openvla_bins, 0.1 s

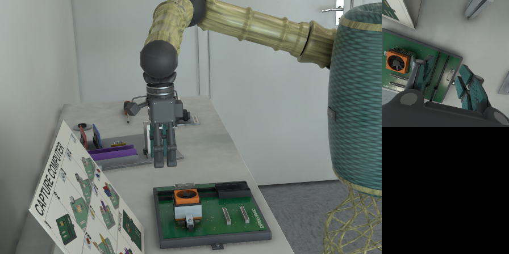R -65 67 1413, 3 95 30, -17 -30 94, 59. Camera 626, -3 -95 -31

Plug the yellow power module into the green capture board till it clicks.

119 121 147 128 126 127 58
